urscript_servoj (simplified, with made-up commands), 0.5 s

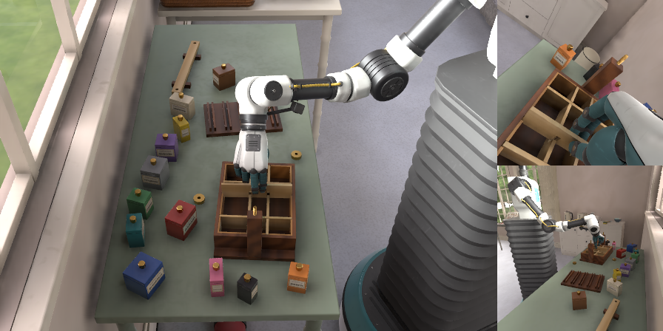R joints 32 6 71 42 -85 -62, 554 -175 86, 1 5 -100, 47 88 5, 1, tips 15 39 125, 24 55 126, 7 55 125, -10 43 56, -22 42 51. Torso joints 427. Base. Camera 951 629 1030, -30 -65 -70, -91 42 0
servoj([0.5525, 0.1125, 1.2392, 0.7246, -1.4766, -1.0751])
rq_move(253)
set_thumb([0.015, 0.039, 0.125])
set_index([0.024, 0.055, 0.126])
set_middle([0.007, 0.055, 0.125])
set_ring([-0.010, 0.043, 0.056])
set_little([-0.022, 0.042, 0.051])
set_torso([0.427])
set_base([0.000, 0.000, 0.0000])

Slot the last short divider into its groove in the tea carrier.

servoj([0.5572, 0.1070, 1.1430, 0.7272, -1.4070, -1.1349])
rq_move(255)
set_thumb([0.017, 0.057, 0.118])
set_index([0.022, 0.046, 0.122])
set_middle([0.006, 0.047, 0.121])
set_ring([-0.010, 0.042, 0.056])
set_little([-0.021, 0.041, 0.051])
set_base([0.000, 0.000, 0.0001])
